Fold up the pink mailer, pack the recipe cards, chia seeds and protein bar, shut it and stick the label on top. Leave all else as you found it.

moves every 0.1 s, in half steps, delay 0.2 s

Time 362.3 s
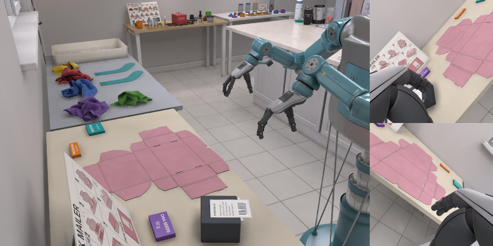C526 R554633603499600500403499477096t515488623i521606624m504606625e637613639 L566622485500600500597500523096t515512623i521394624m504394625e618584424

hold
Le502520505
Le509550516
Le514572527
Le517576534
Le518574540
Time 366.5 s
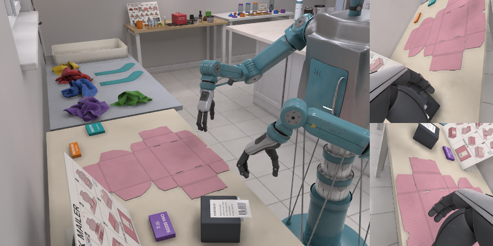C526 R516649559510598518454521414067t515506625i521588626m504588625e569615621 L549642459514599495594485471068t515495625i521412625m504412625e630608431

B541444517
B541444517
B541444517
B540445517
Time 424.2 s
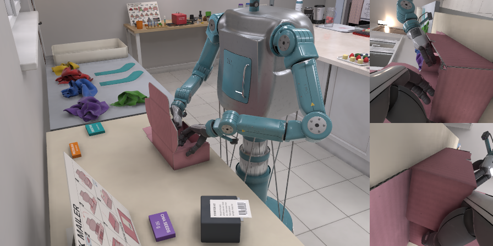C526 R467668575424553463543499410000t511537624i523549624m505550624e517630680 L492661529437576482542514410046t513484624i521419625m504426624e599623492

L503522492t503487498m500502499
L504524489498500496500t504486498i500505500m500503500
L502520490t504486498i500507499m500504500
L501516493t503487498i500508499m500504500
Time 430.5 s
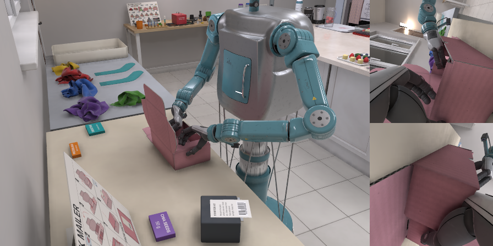C526 R467667574420546462543500410000t512537624i523549624m505550624e520631679 L493659527435576499540533415040t513481624i521427625m504425624e598614483

L497516508463498490500t503498500i500497500m500498500
R502516504499500507500 L498516505465498491500t503495500i501500500m500499500
R502522505502498499500 L501518497478498495500t503488499i500505500m500502500
R505528506505496491500 L505522491t502487498i500507499
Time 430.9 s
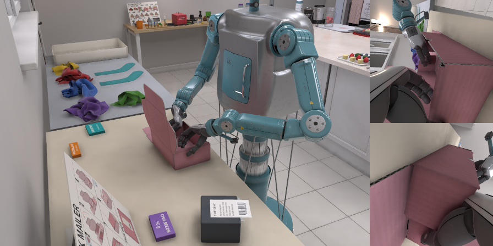C526 R467667574420546462543499410000t512537624i523549624m505550624e520631679 L493661528438576478543509410044t513483624i521425625m504424625e597621490

R502528505504496494500 L505522491t502486498i500508499m500505500
L503516492t502487498i500509498m500505499
L502512495t502488498i500509498m500505499
L502512495t502488497i500509498m500505499
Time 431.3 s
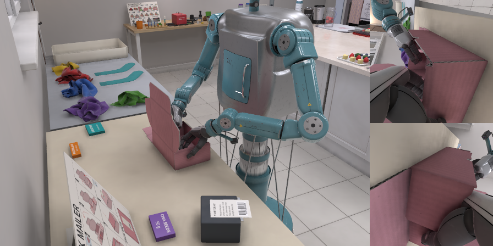C526 R467668574424552462544499410000t511538624i523549624m505550623e517630680 L493664527440574470544500410033t514476623i521429625m504426625e597623492

L500512496t503488497i500508498m500505499
L500514496t503487497i500508499
L502514495t503487497i500508498m500503499
L504516494t503486497i500510498m500503500
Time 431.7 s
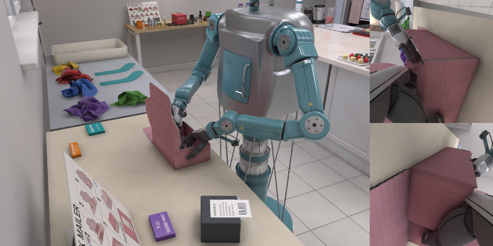C526 R467668574423552462544499410000t511538624i523549624m505550623e517630680 L494666525440574471544500410021t514470622i521435624m504433624e597622491

L503518492t504486496i499511497m500504500
L501518493t505485496i499513497m500504500
L499518492t505484495i500515496m500504499
L495518489t505483495i500516496m500504499
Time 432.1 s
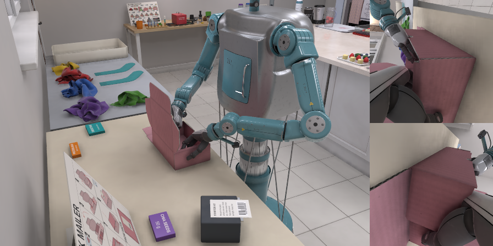C526 R467668574423552462544499410000t511538624i523549624m505550623e517630680 L494667525439574471544501410015t513466622i521435624m504437623e598622491

L493516490t505482494i500516495m500505499
L494512492t506481494
L494510492t506481493i499516494m500505498
Lt506479492
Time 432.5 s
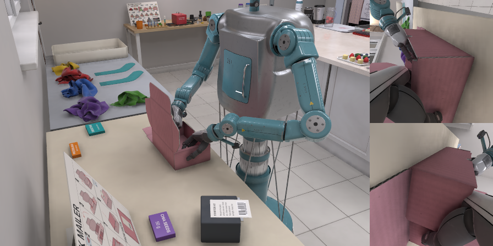C526 R467668575423552462544499410000t511538624i523549624m505550623e517630679 L494667524439574471543501410012t513465622i521438624m504439623e598622490

L494508492
hold
hold
L494516492t505482493i500513495
L496522491t505487496i501510497m500503499
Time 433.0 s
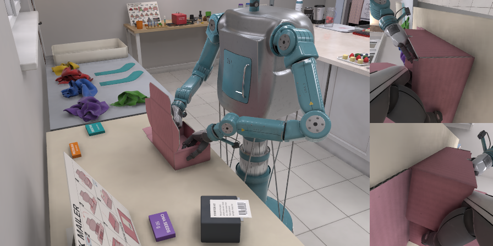C526 R467668574423552462544499410000t511538624i523549624m505550623e517630679 L494667524440574471543500410011t513465622i520438624m504439623e598622490

L497528493t505490497i501508498m500502499
L497534493t505492498i500507498m500501499
L497534493t503492498i500506499m500499501
L499528494t502492498i500505499
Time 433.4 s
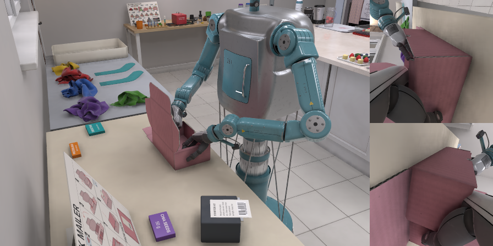C526 R467668575423552462544499410000t511538624i523549624m505550623e517630679 L494668524439574471543501410012t514465623i521438624m504439623e598622490

L499522494t502493498i500505499
Lt502494499
Lt502495499
Li500505499
hold
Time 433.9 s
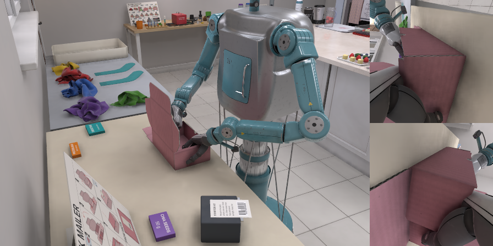C526 R467668575423552462543499410000t511538624i523549624m505550623e517630679 L494671524439574471544501410014t513466623i520436625m504437624e597622491

Lt503488496i500510497m501504499
Lt504478491i500516494m501507497
L499514494t504477490i500517494
Lt504477490i500517494m500508497
L500510496
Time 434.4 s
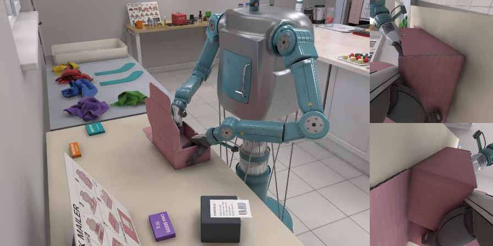C526 R467668574423552462544499410000t511538624i523549624m505550623e517630679 L494671524440574471544500410011t514464622i521438624m505439624e597622491

Lt504478491
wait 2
L500506496
L500502496
L500500496
L500498496
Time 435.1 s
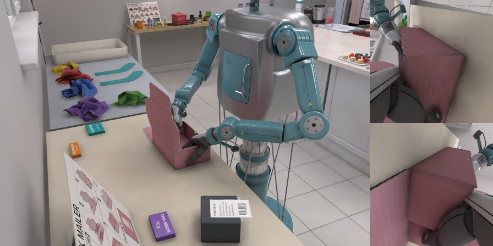C526 R467668574423552462544499410000t511538624i523549624m505550623e517630680 L494671524440575470544500410010t514464622i521439624m504439624e597623491

L498498496
L498498496
hold
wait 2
L498502496t502483494i499512496m500505498
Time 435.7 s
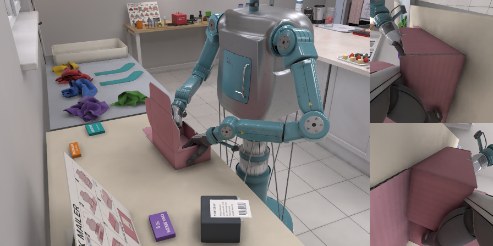C526 R467668574423552462544499410000t511538624i523549624m505550623e517630680 L494671524440575471544500410010t514463622i521439624m504439624e597622491

L498506496t501487496i499510497m500504498
L498512496t501490497i499508498m500503499
L498520496t501491497i499507498
L498526496t501492497i500506498m500502499
L498532495t503492498m500501500
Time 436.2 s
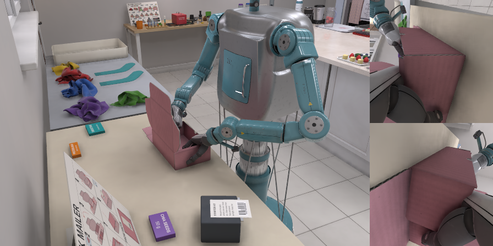C526 R467668574423552462544499410000t511538624i523549624m505550623e517630680 L494671524440574471544500410011t514464623i521438625m504439624e597622491

L499536494t503492498i500504499
L499538494t503493498
Lm500499500
L501538493
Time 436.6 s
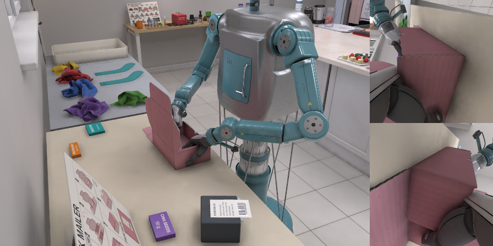C526 R467668575423552462544499410000t511538624i523549624m505550623e517630679 L494672524441575471544501410011t513466623i521440624m504440624e597623491

hold
hold
Lt503493498
hold
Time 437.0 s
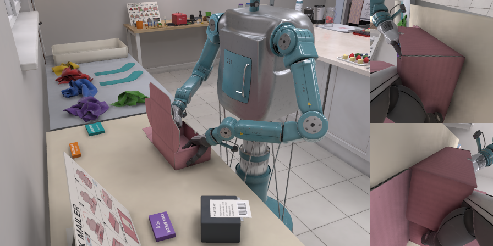C526 R467668575423552462544499410000t511538624i523549624m505550623e517630679 L494672524442576471545500411011t513467623i521442624m504439624e596623491

hold
Li500499500
Lt503494499
hold
Lt503495499
Li500499500m500499500
Lt503495499
hold
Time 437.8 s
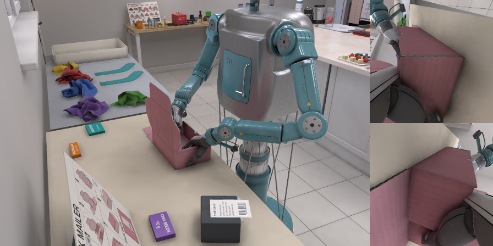C526 R468668575423552462543499410000t511538624i523549624m505550623e517630679 L494673524443577471545500411013t513467623i521440624m504438624e596623492

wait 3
R501512502500498500500t506527488i497486493
R500504500500500500500t503513496i498494497m500498499 Lt502497500i500499501m500499501
R499502498t500499500i501500500m500500499 Lt502502500i500495501m500496501
R499496498498498501500i501500500m500500499 L501524493t502504500i500494501m500496501
R501462502498498495500t500499500i501501500m500501500 L502492495497502503500t502510501i500489501m500491501
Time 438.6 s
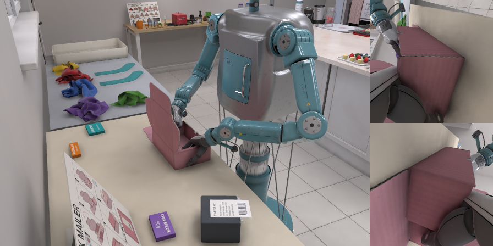C526 R468668575424553463543499410000t511537624i521550624m505551624e517630679 L494673524443577471545500411015t513468624i521439624m504437624e596623491

R502426505496500486500t500500499i501502500m500502501 L504452498499500503500t501516501i500486501m500487501
R505418511496500476500t500498500i501503500m500504501 L510412507t500518500i500483500m500484500
R504436518493500466500t502492499i500511500m500510500 L519398513501498502500t500519500i500480499m500483500e512486488
R497458528489500461500t504485500i500516501m500515500 L513412518504500489500t500516500i500481499m500484500e487490490
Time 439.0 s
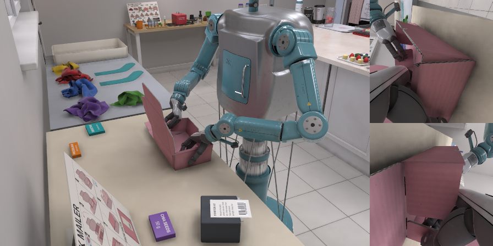C526 R468659575427557462543495410003t511535624i523551624m505553624e515628682 L494666524444577471545499411041t515481625i521425626m504425626e596622490

R490474533487500462500t503484500i500519501m500519501 L502434523511500480500i500490500e457494491
R483486540484498463500t502485500i499519501m500519501 L485460526514500472500i500498500e432500495
R482494543484496463500t501491500i498513500m500512501 L478482525516500467500e423504504
R482496539485498472500 L478494521516502471500
